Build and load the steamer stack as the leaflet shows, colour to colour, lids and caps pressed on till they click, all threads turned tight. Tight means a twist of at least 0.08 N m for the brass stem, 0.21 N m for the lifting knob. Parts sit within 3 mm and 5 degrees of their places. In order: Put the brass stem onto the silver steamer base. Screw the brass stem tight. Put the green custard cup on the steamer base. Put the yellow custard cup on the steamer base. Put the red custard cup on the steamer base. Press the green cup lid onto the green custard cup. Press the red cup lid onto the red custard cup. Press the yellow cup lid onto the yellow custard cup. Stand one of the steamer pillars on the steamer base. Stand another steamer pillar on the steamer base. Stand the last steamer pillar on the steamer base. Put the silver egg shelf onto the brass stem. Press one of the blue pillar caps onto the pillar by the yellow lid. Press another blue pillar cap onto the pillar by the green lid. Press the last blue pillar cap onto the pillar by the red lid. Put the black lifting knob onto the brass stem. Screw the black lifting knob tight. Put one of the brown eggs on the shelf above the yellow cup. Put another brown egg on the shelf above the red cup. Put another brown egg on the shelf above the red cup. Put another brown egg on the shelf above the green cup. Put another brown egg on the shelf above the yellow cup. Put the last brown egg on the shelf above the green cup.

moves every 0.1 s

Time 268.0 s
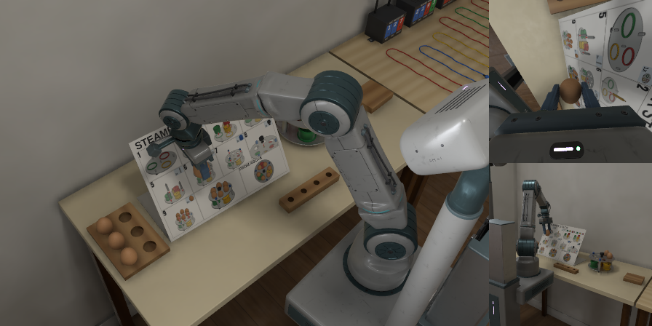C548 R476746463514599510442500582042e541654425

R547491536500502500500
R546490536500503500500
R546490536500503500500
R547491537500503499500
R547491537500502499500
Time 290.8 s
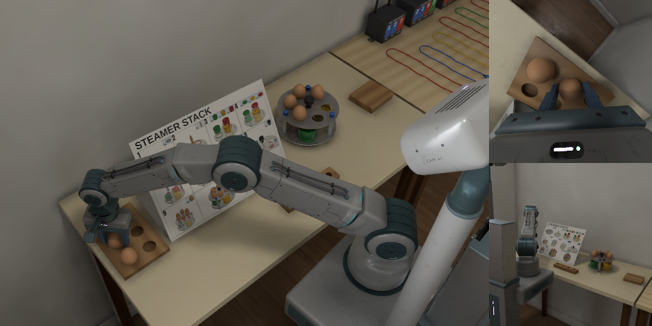C548 R417790435500600500401500512045e498698427

hold
R500500500500500500497
hold
R500499500500500500497
hold
R500500500500500500497
hold
R501500500
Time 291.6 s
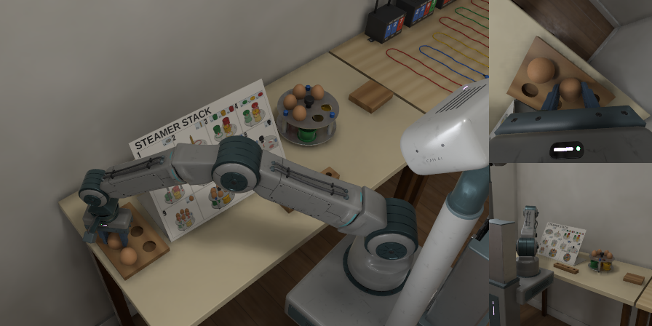C548 R417790435500600500401500512041e498699427

hold
hold
R500494500
R501487500
R507477500
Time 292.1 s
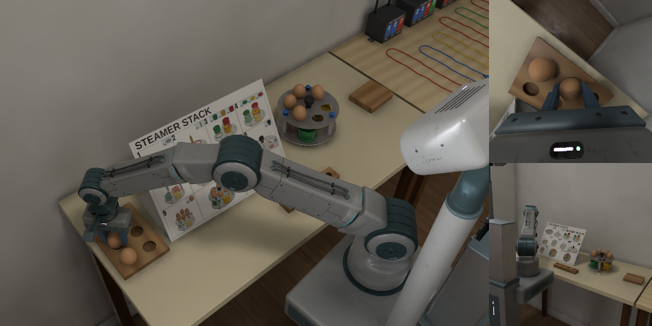C548 R417788435500600500401500512041e499697427

R517471501
R528464502
R538462503
R545462505
R548464507
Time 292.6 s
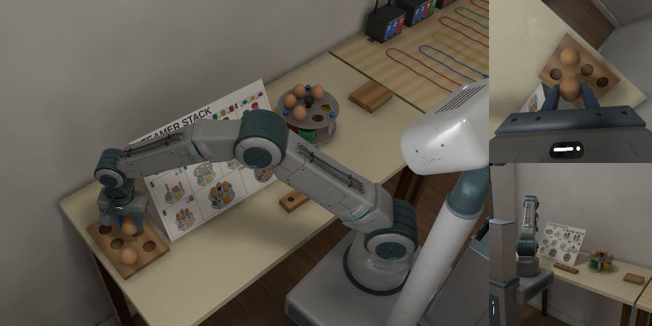C548 R431771436500600500401500512041e512677427

R549467511
R550470513e544462506
R551474517e544467507
R551477521e544471505
R551482525e541475502
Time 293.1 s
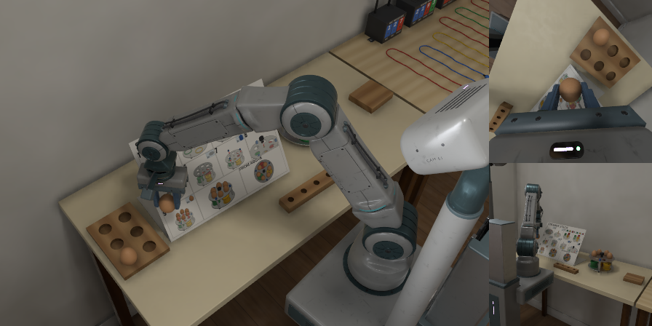C548 R456757444499600501401499512041e534659429

R551486528
R550490531
R549493533
R548497534
R547499536
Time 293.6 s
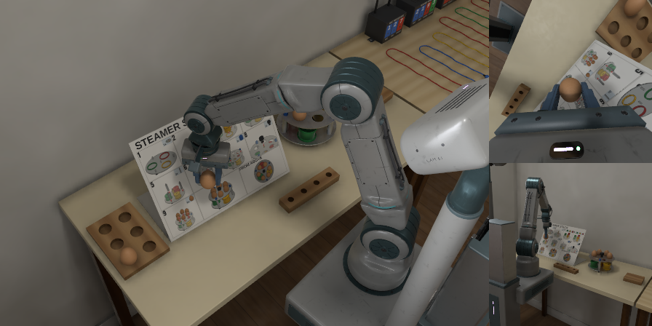C548 R481752459500600501401500512041e552650430

R547500537
R547500537
R547500537
R546500537
R547500537
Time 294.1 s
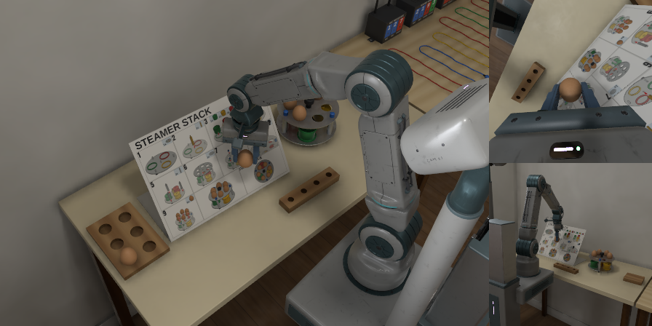C548 R504752478500600500401500512041e562647431

R547501537
R546501538
R544502540
R543502541
R541503542
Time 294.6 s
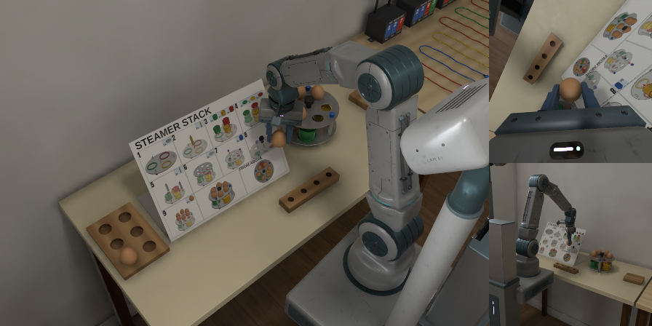C548 R526753498499600500401499512041e567647436

R540504544
R539504545
R537505546
R535506547
R533507548500500499500
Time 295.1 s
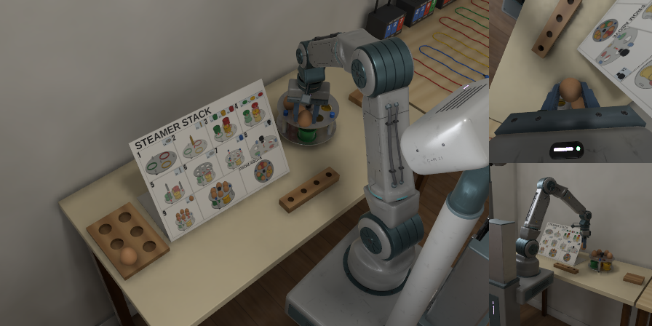C548 R544755521499600500401499512041e566651448

R532508549
R531509550
R529510549
R526514546
R523517540
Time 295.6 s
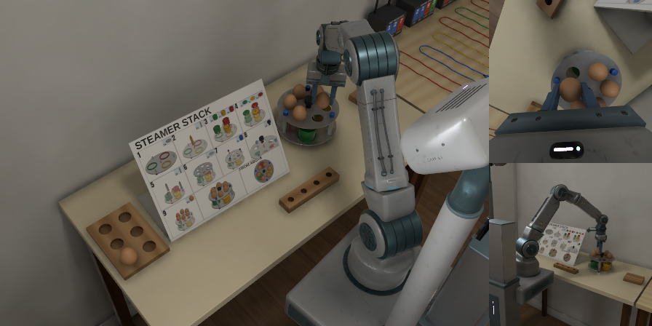C548 R559761545500600500401500512041e566661468

R516518528
R509516516
R503510505
hold
R500500500
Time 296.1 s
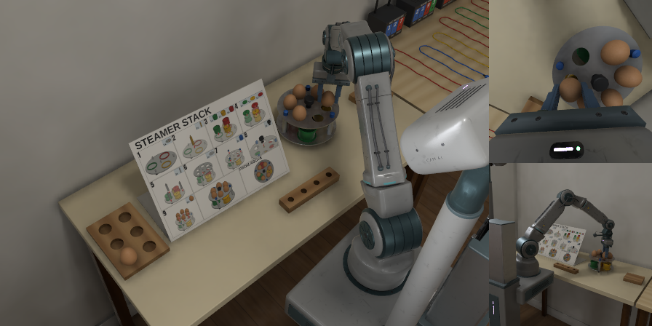C548 R564767553500600500401500512041e566667476

hold
hold
R499505500
R499509500
R499512500
R500511500
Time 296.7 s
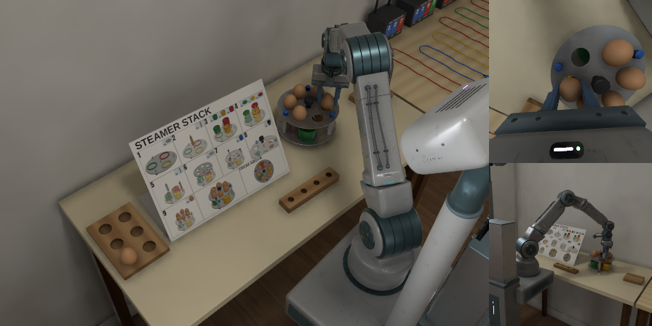C548 R563770553500600500401500512041e566668477

hold
R500503500
hold
hold
R500500500
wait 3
R500500500500500500507
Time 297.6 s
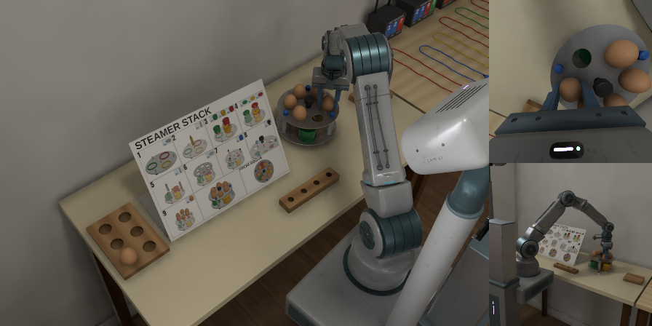C548 R564772553500600500401500512041e566668477

hold
hold
hold
R500498501
R499494501
R499489501
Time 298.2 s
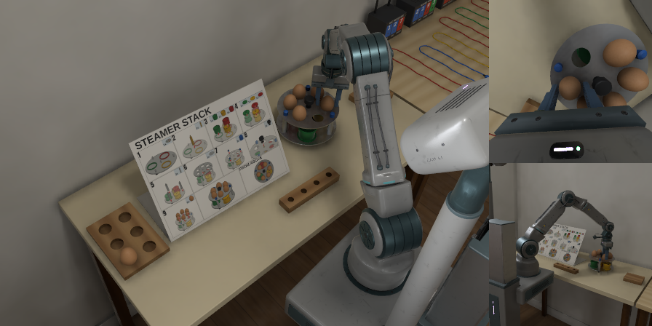C548 R563770553500600500401500512048e566668477

R500484500
R498479496
R493473488
R485472476
R478475464
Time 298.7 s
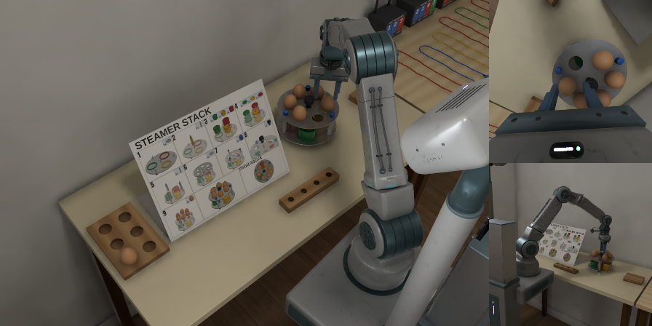C548 R560759547500600501401500512048e566662470

R472481456499500500506
R469486452
R468489451
R468491451
R466492452
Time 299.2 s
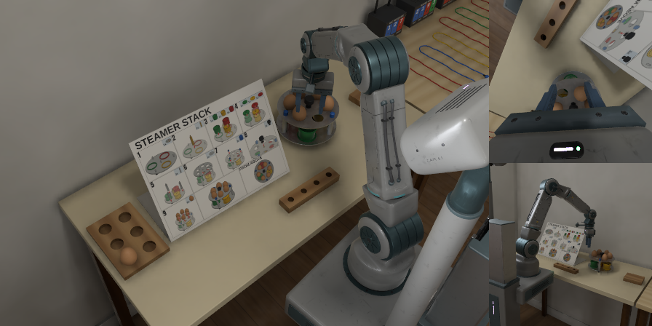C548 R545752523500600500401500512054e566652451

R464494453
R463495454
R463496455500500501500
R461498456
R460500457
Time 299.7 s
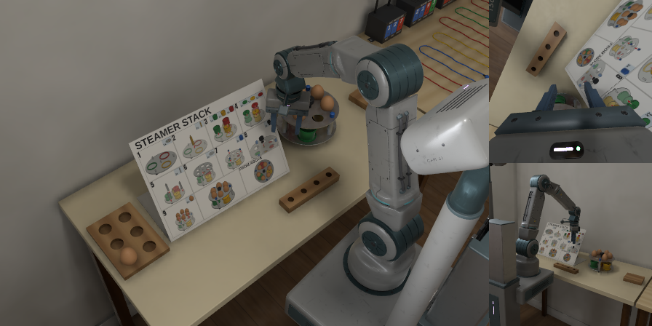C548 R526750500500600500401500512054e567647436

R458501458
R457502460
R456504460
R455506461
R455506462
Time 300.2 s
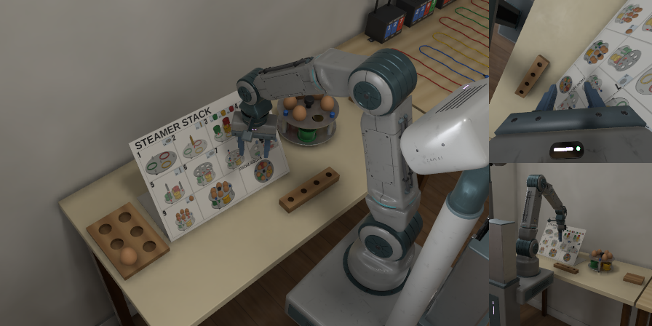C548 R505752479500600500401500512054e563647432

R455506462
R455506463
R454508463
R454509464
R454509464
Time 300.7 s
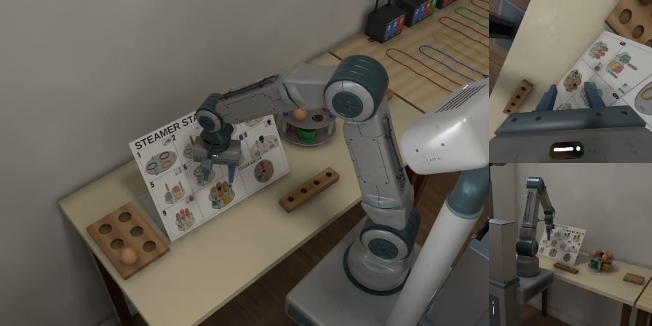C548 R482756461500600500401500512054e552650431

R454510465
R453511466
R452512467
R452512468
R452513468
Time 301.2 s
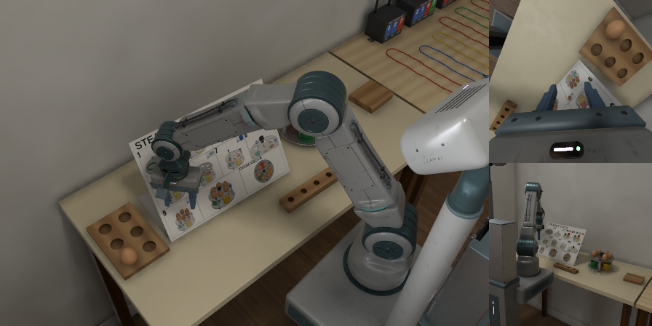C548 R459761444501600500401501512054e535658429

R452514469
R452515469
R452516470
R454518472
R458521475
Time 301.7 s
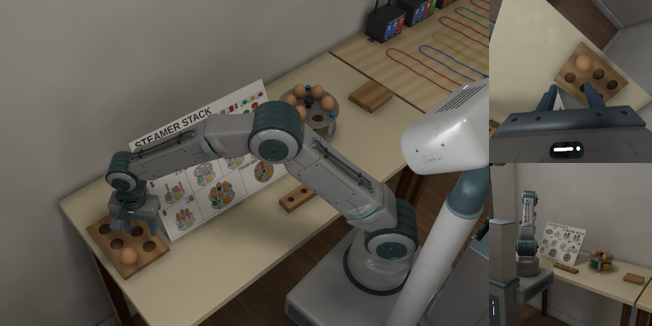C548 R435770428501600500401501512054e516672424

R466523479
R478521486
R489516493
R497508499
hold
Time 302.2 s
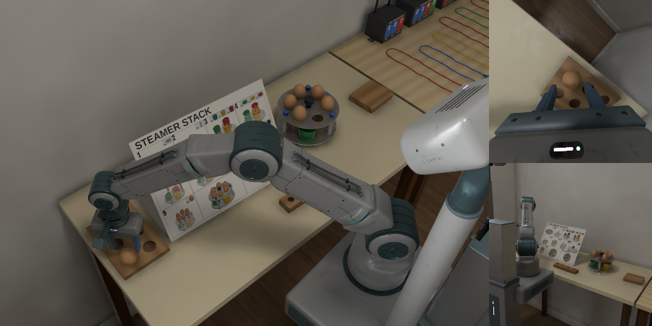C548 R427778423500600500401500512054e507682421

R500500500
hold
R500500500
R500507500
R500515500
R500522500
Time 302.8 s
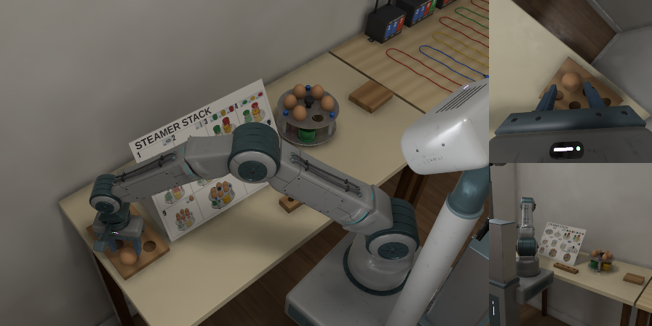C548 R427781423500600500401500512054e506683421

R499524500
R500522500
R500517500
R500509500
hold
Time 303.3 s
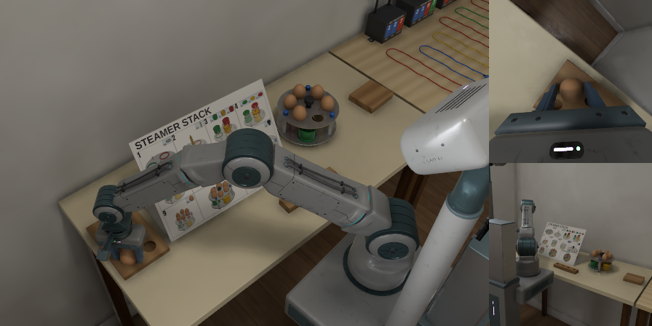C548 R427790423500600500401500512054e504687421

hold
R500499501500500501497
hold
R501500500500500500497
hold
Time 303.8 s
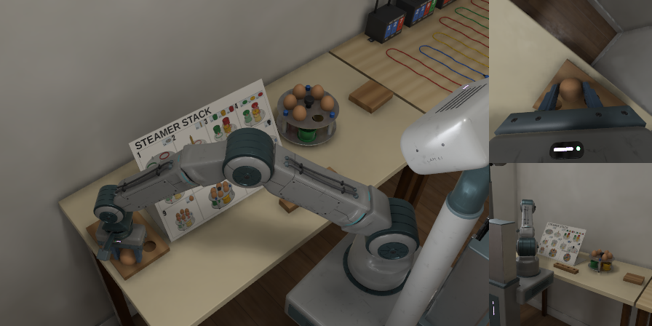C548 R427790423500600500401500512048e504687421

R500500500500500500497
hold
R500499500500500500497
R501500500
R500500500500500500497
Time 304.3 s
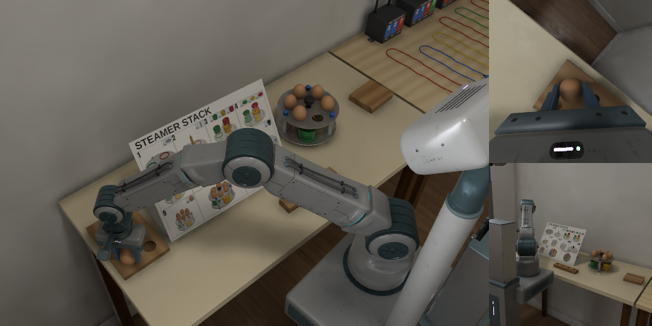C548 R427790423500600500401500512041e504687421

hold
R500500500500500500497
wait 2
R500495500
R501488501
R506478503500501500500
R514471506500502500500
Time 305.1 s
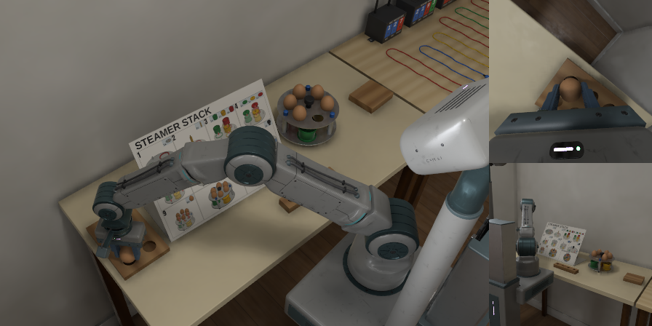C548 R428786424500600500401500512041e505685421

R525466511500504500500
R535464516500505500500
R542466519500505500500
R545468520500504499500
R546471521500504499500
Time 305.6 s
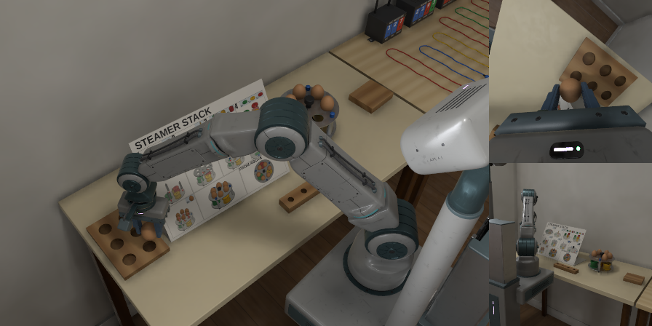C548 R445769431499600500402499519041e521667423

R546473523500504499500
R547475525500504500500
R547477527500505500500
R547480528500505499500
R546483530500505499500
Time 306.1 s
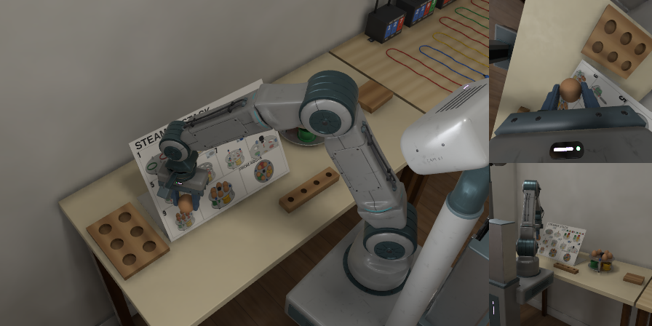C548 R468757444499600500404499527041e542654425

R546487532500504499500
R546489534500504500500
R545491535500504500500
R544493537500505500500
R544496537500505499500
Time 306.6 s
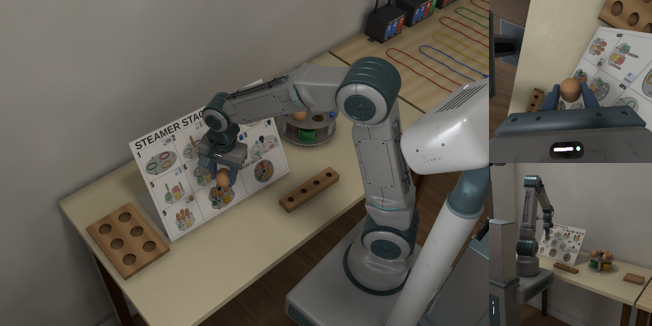C548 R490752461499600500406499534041e558648427

R544498538500504499500
R544499538500504499500
R543500539500504500500
R543500539500505500500
R543500539500505499500
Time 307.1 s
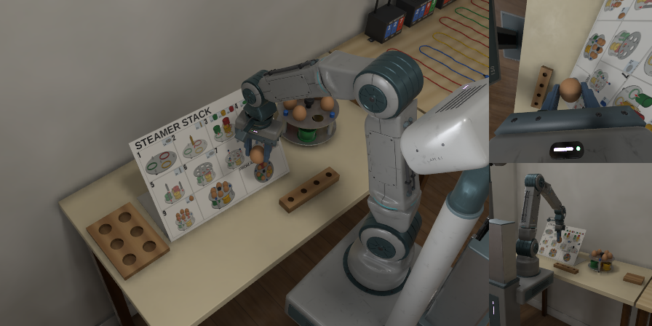C548 R512751481499600500409499541041e566646429

R543500539500504499500
R542500540501504500500
R542501541501504500500
R540502542500504499500
R538504543500505499500
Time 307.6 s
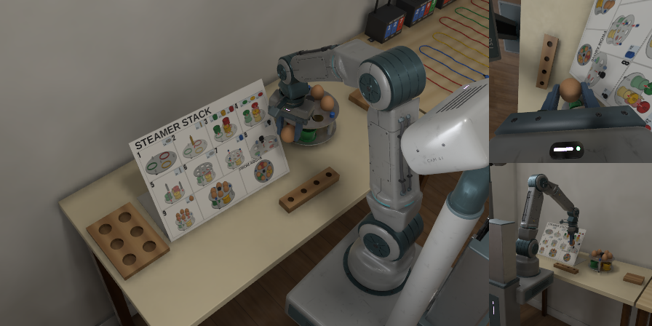C548 R532752501500600500412500548041e567647435

R536506544500505500500
R535507545501504500500
R532508547500504500500
R528511549500504499500
R525514549500505499500
